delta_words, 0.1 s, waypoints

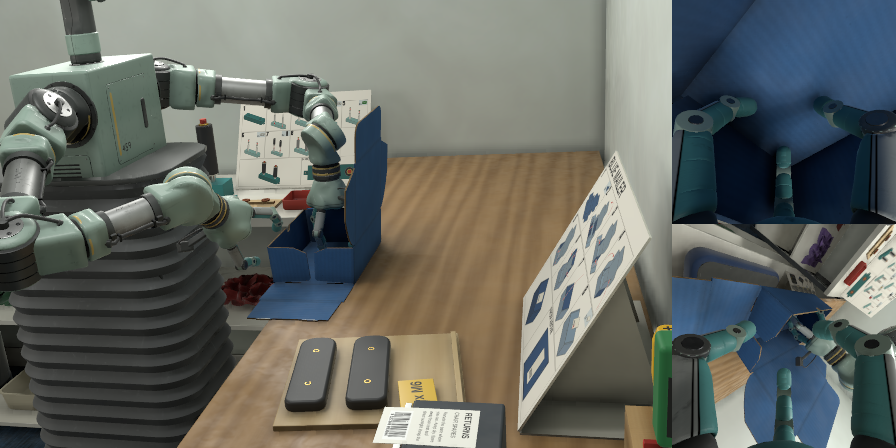R -191 464 1406, 33 59 74, 13 -80 58, 67, tips 0 -41 146, 36 21 146, -36 21 147. L -57 567 1630, 0 100 0, -44 0 -90, 68, tips 0 42 146, 35 -20 145, -38 -22 146. Base. Camera 583, -3 30 95, 100 9 0

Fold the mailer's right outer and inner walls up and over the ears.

R left 18 down 41 near 36 tipaway 3 cw 14 tipright 2 close 1t500500500i500500500m500500500 L down 8 ccw 1 open 2t500502501i502498501m501501501 B500500500
